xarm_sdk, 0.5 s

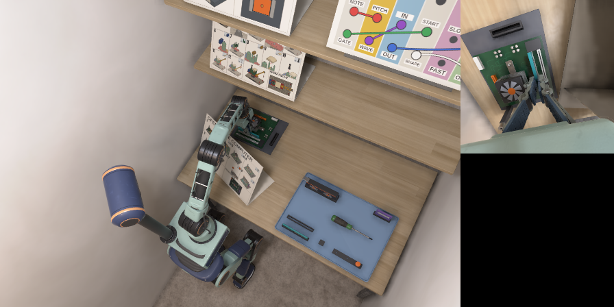R 598 76 82, 0 0 -100, -100 0 0, 6. Base. Camera -65 -619 1800, 26 37 -89, 52 -83 -19
arm.set_servo_cartesian([598.2, 75.6, 81.7, 179.9, 0.1, -89.9])
arm.set_gripper_position(36)
base.move(0.0, 0.0, 0.0)

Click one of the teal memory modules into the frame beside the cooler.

arm.set_servo_cartesian([599.3, 78.6, 73.7, 179.3, 0.0, -89.4])
arm.set_gripper_position(0)
